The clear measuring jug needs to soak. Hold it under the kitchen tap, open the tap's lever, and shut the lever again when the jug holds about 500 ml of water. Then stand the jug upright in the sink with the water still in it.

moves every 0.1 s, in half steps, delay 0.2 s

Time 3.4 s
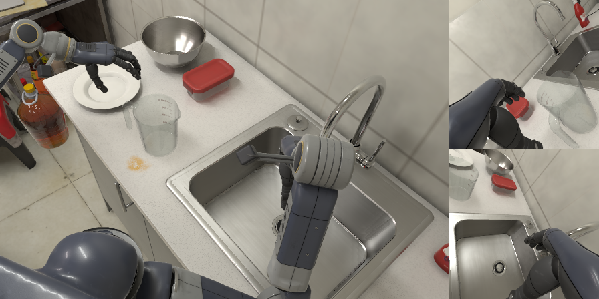C552 R537652352500600500510500599096t515488623i521606624m504606625r487607622l472604602e532667290 L439671439538592507410539483084t515503624i521404626m504403625r488403622l472403606e354663376

L497542498e495518493
L497562498
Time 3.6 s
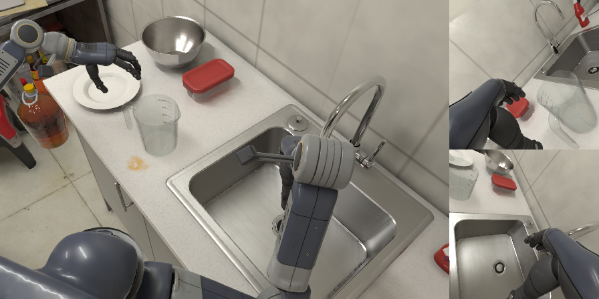C552 R537652352500600500510500600096t515488623i521606624m504606625r487607622l472604602e532667290 L439671440538592507410539483084t515503624i521404626m504403625r488403622l472403606e354663376

L495574496
L493578492
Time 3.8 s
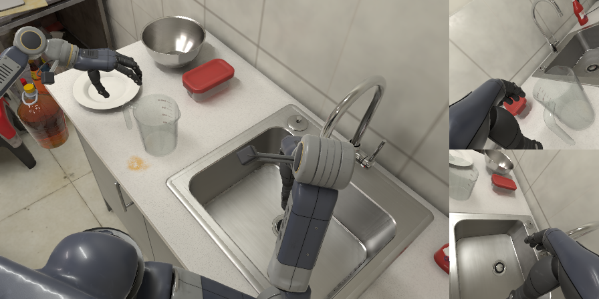C552 R537652352500600500510500599096t515488623i521606624m504606625r487607622l472604602e532667290 L439677439538592507409539483084t515503624i521404626m504403625r488403622l472403606e353665375

L488570486
L478544467
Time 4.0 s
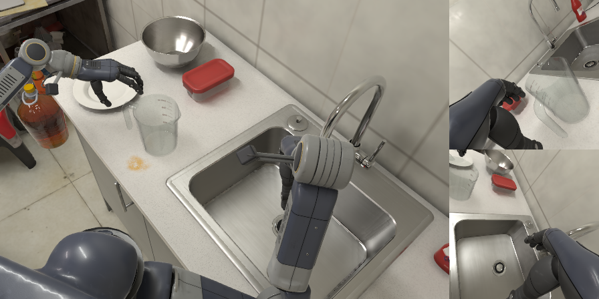C552 R537652352500600500510500599096t515488623i521606624m504606625r487607622l472604602e532667290 L439686439538592507409539483084t515503624i521404626m504403625r488403622l472403606e353669374

L467516451e457538474
L470502448e457530474
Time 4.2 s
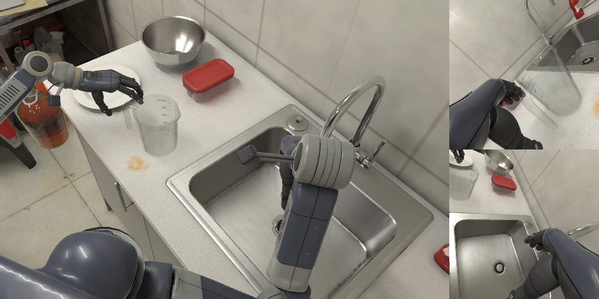C552 R537652353500600500510500599096t515488623i521606624m504606625r487607622l472604602e532667290 L437693437538592507409539483084t515503624i521404626m504403625r488403622l472403606e352674371

L477500451
L485500460
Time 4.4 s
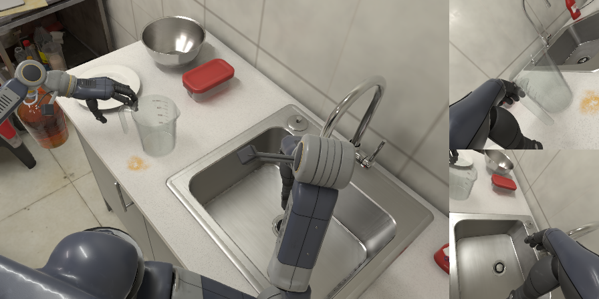C552 R536652352500600500510500600096t515488623i521606624m504606625r487607622l472604602e532667290 L433694430539592508410539483084t515503624i521404626m504403625r488403622l472403606e345681366

L492498471
L495498483
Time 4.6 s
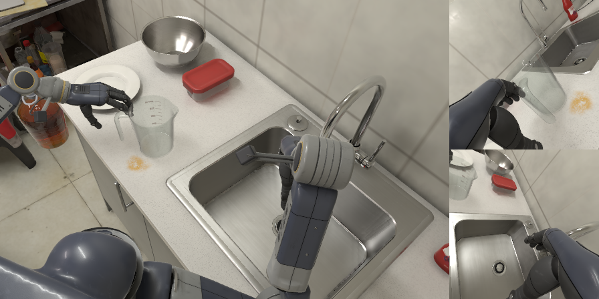C552 R536652352500600500510500599096t515488623i521606624m504606625r487607622l472604602e532667290 L432694426538592508410539483084t515503624i521404626m504403625r488403622l472403606e343683364

hold
hold
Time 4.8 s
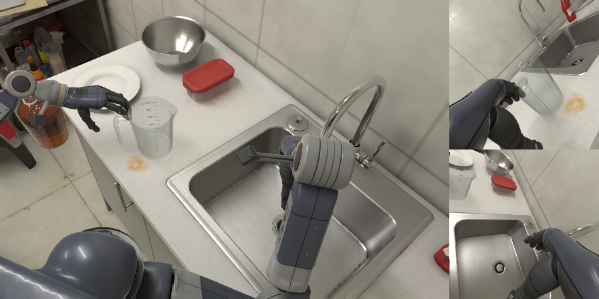C552 R537652352500600500510500599096t515488623i521606624m504606625r487607622l472604602e532667290 L432694424538592508410539483084t515503624i521404626m504403625r488403622l472403606e342684363

hold
L494472501
L491442505
